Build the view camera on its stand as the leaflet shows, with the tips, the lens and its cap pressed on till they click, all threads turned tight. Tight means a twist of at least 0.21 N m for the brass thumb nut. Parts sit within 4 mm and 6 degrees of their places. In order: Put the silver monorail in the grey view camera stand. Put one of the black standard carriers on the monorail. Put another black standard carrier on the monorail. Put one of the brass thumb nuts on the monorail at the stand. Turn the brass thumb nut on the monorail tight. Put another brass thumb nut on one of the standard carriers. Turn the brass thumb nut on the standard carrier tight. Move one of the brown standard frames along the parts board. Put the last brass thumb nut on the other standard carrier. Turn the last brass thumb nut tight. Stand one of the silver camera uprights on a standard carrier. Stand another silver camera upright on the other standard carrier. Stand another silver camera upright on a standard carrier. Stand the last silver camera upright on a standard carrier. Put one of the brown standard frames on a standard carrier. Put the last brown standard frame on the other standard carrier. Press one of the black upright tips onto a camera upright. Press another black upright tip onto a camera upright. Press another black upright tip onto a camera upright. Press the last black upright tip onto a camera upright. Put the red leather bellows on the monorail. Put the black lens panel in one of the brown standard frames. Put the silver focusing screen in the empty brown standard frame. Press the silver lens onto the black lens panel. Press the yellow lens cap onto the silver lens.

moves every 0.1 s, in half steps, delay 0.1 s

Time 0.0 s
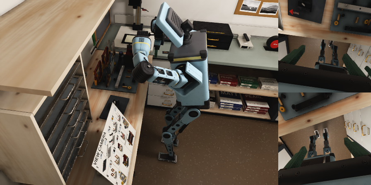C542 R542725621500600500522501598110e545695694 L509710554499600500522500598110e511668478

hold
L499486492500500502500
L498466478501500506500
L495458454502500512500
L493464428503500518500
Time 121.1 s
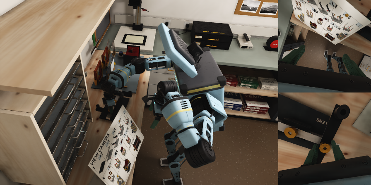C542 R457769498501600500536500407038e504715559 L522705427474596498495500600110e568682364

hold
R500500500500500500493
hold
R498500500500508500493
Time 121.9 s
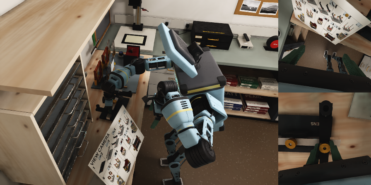C542 R457769498501600500492500400029e504716558 L522705427474596498495500600110e568682364

R498500502500612500500
R500500502500614500500
R500500502500612500500e500502502
R500500504500612500500
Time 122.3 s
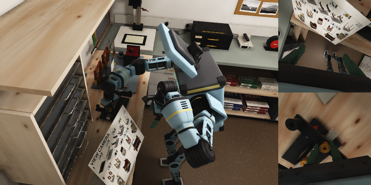C542 R457769498501600500415501448029e504717558 L522705427474596499495500600110e568682364

R500500504500612500500
R500500504502612500500
R502500504502612500500e502504500
R502500504500612500500
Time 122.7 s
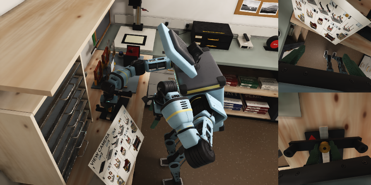C542 R457769498501600500404501529029e505718558 L522705427474596499495500600110e568682364

R502500504500612500500
R502500504502612500500
R504500504502612500500e500504500
R504500502502612500500
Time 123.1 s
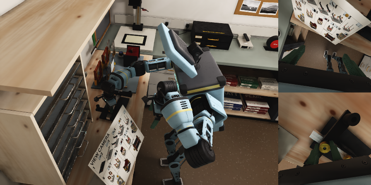C542 R457769498501600499459501591029e505720558 L522705427474596499495500600110e568682364

R504500502500612500500
R504500502500612498500
R504500502500612498500e502506498
R504500500500612500500
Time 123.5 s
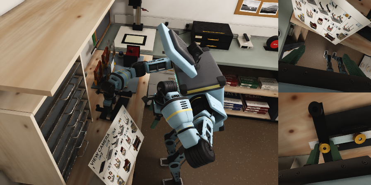C542 R457769498501600500531500595029e505722557 L522705427474596499495500600110e568682364

R504500500500612500500
R504500500500612500500
R504500500500612500500e502508498
R502500500500612500500
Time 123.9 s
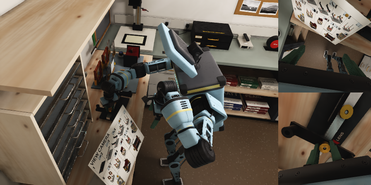C542 R457770498501600500596499530029e506724557 L522705427474596499495500600110e568682364

R502500500500612500500
R502500500500604500500
R502500500500564500500
R500500500500522500500
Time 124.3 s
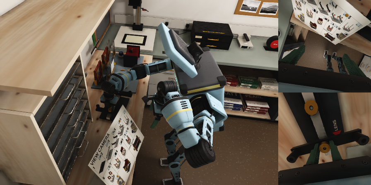C542 R457770498501600500592499462029e507727555 L522705427474596499495500600110e568682364

hold
hold
R500500500500500500510
R500500500500500500509
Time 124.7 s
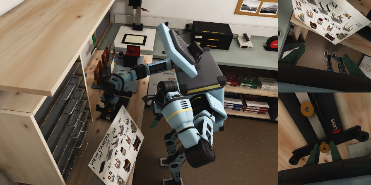C542 R457770498501600500592499460038e507727555 L522705427474596498495500600110e568682364

hold
hold
R500500500500474500500
R500500500500430500500e495488508
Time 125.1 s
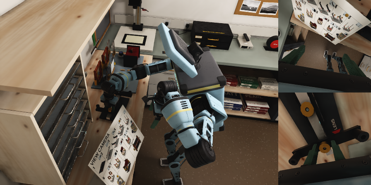C542 R457770498501600500595499467038e507727555 L522705427474596498495500600110e568682364

R500500500500400500500
R500500500500390500500
R500498500500388500500
R500498500500388500500
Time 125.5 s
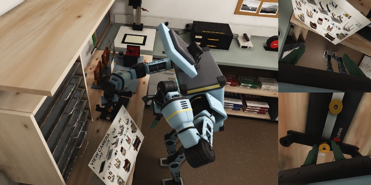C542 R457770498501600500594499535038e506725557 L522705427474596498495500600110e568682364

R500500498500388498500e496484504
R500500498500388498500
R500500500500388500500
R500500500500388500500
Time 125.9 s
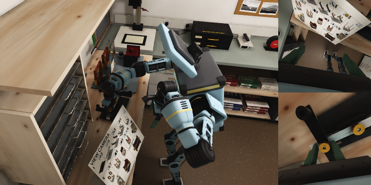C542 R457769498501600500526500597038e505722557 L522705427474596498495500600110e568682364

R500500500500388500500
R500500500500388500500e498486502
R500500502500388500500
R500498502500390500500
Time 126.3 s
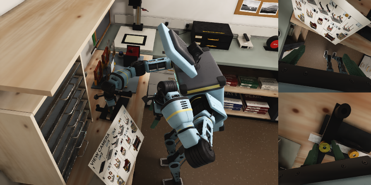C542 R457769498500600500445500583038e505719558 L522705427474596498495500600110e568682364

R502502500500388498500
R500500500500388500500
R500500500500388500500e498488500
R500500500500388500500
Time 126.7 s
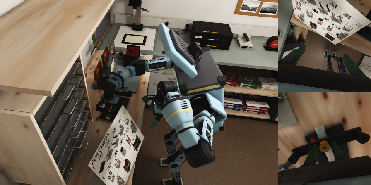C542 R457770498501600500403501524038e505719558 L522705427474596498495500600110e568682364

R498498498500390500500
R500502500500390500500
R500500500500388500500
R500500502500388500500e498490502
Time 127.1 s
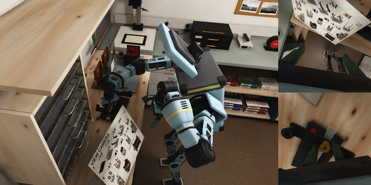C542 R457769498501600500417500444038e505717558 L522705427474596499495500600110e568682364

R500500500500388500500
R500500500500388500500
R500500498500388500500
R498498500500388500500
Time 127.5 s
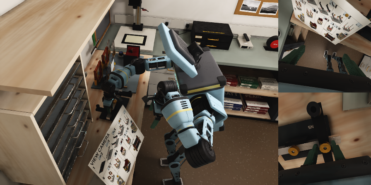C542 R457769498501600500498500400038e505716558 L522705427474596498495500600110e568682364

R500500500500414500500e498490502
R500500500500460500500
R500500502500490500500
hold
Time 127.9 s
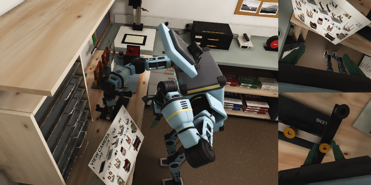C542 R457769498501600500537500407038e504715559 L522705427474596498495500600110e568682364

R500500500
R500500498500500500493
hold
R500500500
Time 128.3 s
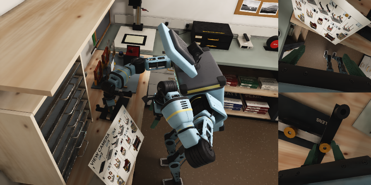C542 R457769498501600500537500407031e504715559 L522705427474596498495500600110e568682364

R500500502500500500493
hold
hold
R500500500500526500500
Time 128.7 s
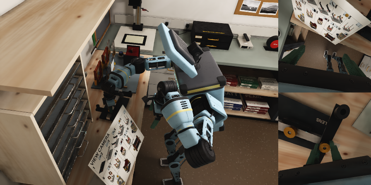C542 R457769498501600500537500407029e504715559 L522705427474596499495500600110e568682364

R500500500500570500493
R500500502500598500504
R500500502500606500500
R500500502500608500500e500502502
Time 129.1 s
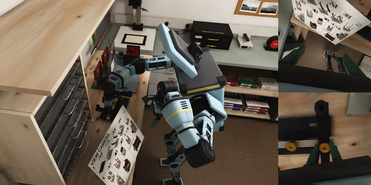C542 R457769498501600500484500401029e504716558 L522705427474596499495500600110e568682364

R500500502500610500500
R500500502500610500500
R500500502500610500500
R500500502500608500500e500502502
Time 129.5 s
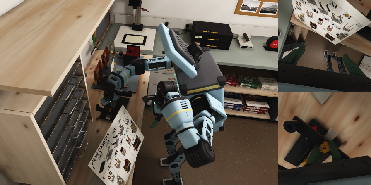C542 R457769498501600500411501454029e505717558 L522705427474596499495500600110e568682364

R500500502500608500500
R500500502500608500500
R502500502500608500500
R502500502502608500500e502504500
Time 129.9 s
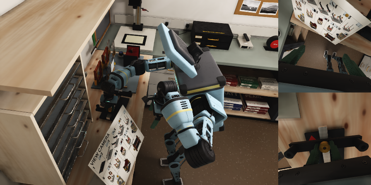C542 R457769498501600499406501533029e505719558 L522705427474596499495500600110e568682364

R502500502502610500500
R502500502500610500500
R502500502500608500500
R502500502500608500500e502504500
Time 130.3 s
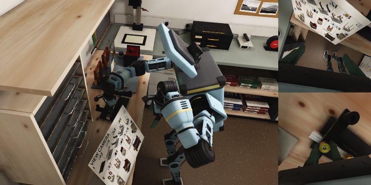C542 R457770498501600500461501592029e505720558 L522705427474596499495500600110e568682364

R502500502500608500500
R502500502500608500500
R502500502500608500500
R502500500500608500500e500506498
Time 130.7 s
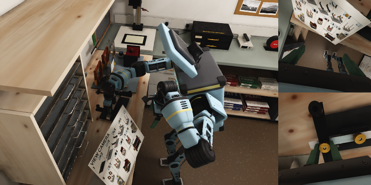C542 R457770498501600500540500592029e506722557 L522705427474596499495500600110e568682364

R502500500500610500500
R502500500500610500500
R502500500500610500500
R502500500500608500500e502508496
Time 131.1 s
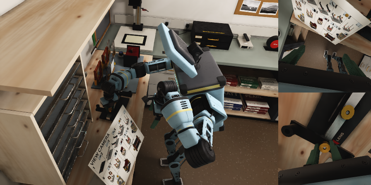C542 R457770498501600500594499533030e506724556 L522705427474596499495500600110e568682364

R502500500500608500500
R502500500500586500500
R502500500500542500504
R502500502500512500504
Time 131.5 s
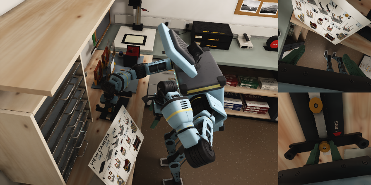C542 R457770498501600500597499477029e507726556 L522705427474596498495500600110e568682364

hold
hold
hold
hold
R502500500500502498510
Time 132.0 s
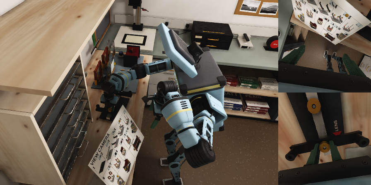C542 R457770498501600500597499476029e507726556 L522705427474596499495500600110e568682364

hold
hold
hold
R498490500
R500474500
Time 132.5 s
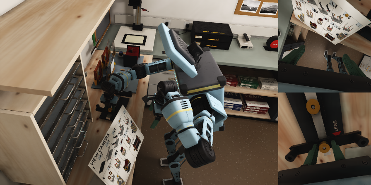C542 R457770498502600500597498475039e507725556 L522705427474596498495500600110e568682364

R497460510
R494454526
R486456547500502502500
R480464571e492482556
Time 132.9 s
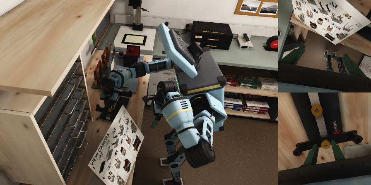C542 R457762501501600500597499475039e506723558 L522705427474596499495500600110e568682364

R475470588500502500500
R474474596
R474480594500502498500
R472482594
